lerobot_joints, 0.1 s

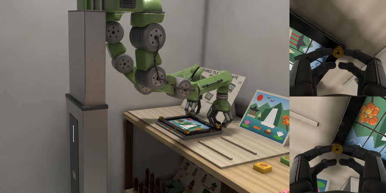R joints -9 8 49 42 138 123 33, 567 -120 45, 0 1 -100, -40 91 1, 20, tips 18 -19 131, 18 18 131, -18 11 128, -18 -10 128. L joints -11 21 12 75 127 139 -10, 559 109 45, 0 0 -100, 84 54 0, 21, tips 18 19 131, 18 -18 131, -18 -11 128, -18 9 128. Torso joints 708. Base. Camera -560 -1414 581, 45 86 -22, 89 -46 3
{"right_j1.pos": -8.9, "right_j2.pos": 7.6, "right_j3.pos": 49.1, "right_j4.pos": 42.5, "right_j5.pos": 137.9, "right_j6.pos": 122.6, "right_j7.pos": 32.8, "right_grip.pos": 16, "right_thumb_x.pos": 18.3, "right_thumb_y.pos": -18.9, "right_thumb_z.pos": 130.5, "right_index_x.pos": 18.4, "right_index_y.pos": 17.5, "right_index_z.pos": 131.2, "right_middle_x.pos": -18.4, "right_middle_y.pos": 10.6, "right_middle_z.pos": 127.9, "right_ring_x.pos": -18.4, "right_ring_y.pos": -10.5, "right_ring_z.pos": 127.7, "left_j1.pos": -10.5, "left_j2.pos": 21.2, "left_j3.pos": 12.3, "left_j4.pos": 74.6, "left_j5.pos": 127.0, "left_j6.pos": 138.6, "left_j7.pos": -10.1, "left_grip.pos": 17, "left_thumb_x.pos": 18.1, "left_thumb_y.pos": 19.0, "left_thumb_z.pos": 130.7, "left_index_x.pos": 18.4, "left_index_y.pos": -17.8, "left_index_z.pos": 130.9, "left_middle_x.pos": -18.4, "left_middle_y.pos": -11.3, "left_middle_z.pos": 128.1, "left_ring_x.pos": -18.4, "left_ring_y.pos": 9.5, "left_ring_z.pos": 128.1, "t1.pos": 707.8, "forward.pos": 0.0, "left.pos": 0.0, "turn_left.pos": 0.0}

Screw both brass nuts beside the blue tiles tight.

{"right_j1.pos": -7.9, "right_j2.pos": 8.4, "right_j3.pos": 46.3, "right_j4.pos": 45.6, "right_j5.pos": 136.9, "right_j6.pos": 124.1, "right_j7.pos": 60.3, "right_grip.pos": 4, "right_thumb_x.pos": 18.3, "right_thumb_y.pos": -15.9, "right_thumb_z.pos": 128.5, "right_index_x.pos": 17.4, "right_index_y.pos": 10.5, "right_index_z.pos": 128.2, "right_middle_x.pos": -18.4, "right_middle_y.pos": 11.9, "right_middle_z.pos": 128.7, "right_ring_x.pos": -18.4, "right_ring_y.pos": -11.7, "right_ring_z.pos": 128.5, "left_j1.pos": -11.1, "left_j2.pos": 18.7, "left_j3.pos": 15.0, "left_j4.pos": 75.0, "left_j5.pos": 126.2, "left_j6.pos": 139.5, "left_j7.pos": -38.7, "left_grip.pos": 4, "left_thumb_x.pos": 18.1, "left_thumb_y.pos": 17.0, "left_thumb_z.pos": 129.7, "left_index_x.pos": 17.4, "left_index_y.pos": -12.5, "left_index_z.pos": 128.7, "left_middle_x.pos": -18.4, "left_middle_y.pos": -13.5, "left_middle_z.pos": 128.9, "left_ring_x.pos": -18.4, "left_ring_y.pos": 10.8, "left_ring_z.pos": 129.3, "t1.pos": 707.6, "forward.pos": 0.0, "left.pos": -0.1, "turn_left.pos": 0.0}
